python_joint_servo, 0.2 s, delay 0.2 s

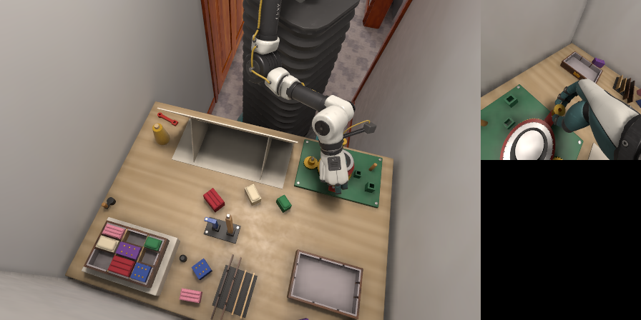R joints 6 19 97 6 -70 53, 489 -360 116, 14 27 -95, 72 -68 -8, 20, tips 15 29 124, 23 63 125, 6 65 125, -10 43 56, -22 42 51. Torso joints 448. Base. Camera 522 -816 953, -32 30 -90, 69 72 -1
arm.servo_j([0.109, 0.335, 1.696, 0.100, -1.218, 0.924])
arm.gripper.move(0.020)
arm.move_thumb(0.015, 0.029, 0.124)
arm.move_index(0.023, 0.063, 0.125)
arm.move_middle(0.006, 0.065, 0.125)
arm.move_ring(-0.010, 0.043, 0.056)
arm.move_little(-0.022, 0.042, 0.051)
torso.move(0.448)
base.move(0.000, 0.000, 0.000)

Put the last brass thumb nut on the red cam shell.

arm.servo_j([0.107, 0.330, 1.679, 0.096, -1.198, 0.919])
arm.gripper.move(0.005)
arm.move_thumb(0.017, 0.045, 0.120)
arm.move_index(0.023, 0.056, 0.123)
arm.move_middle(0.006, 0.056, 0.122)
arm.move_ring(-0.010, 0.042, 0.056)
arm.move_little(-0.021, 0.041, 0.051)
